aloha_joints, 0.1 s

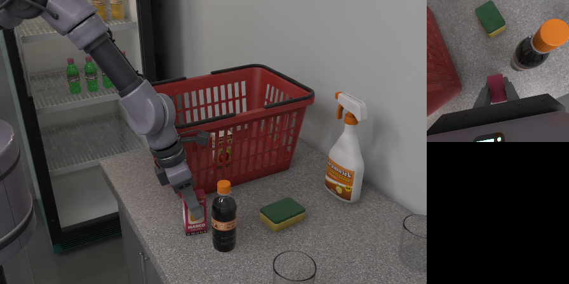R joints 83 53 93 17 23 -52, 134 -569 64, 16 -26 -95, -84 -54 0, 29. Torso joints 281. Camera -675 -883 696, 84 28 -47, 31 -95 -2
[1.450, 0.917, 1.622, 0.302, 0.397, -0.916, 0.27, 0.281]

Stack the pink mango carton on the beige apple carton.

[1.450, 0.916, 1.622, 0.302, 0.396, -0.915, 0.19, 0.281]
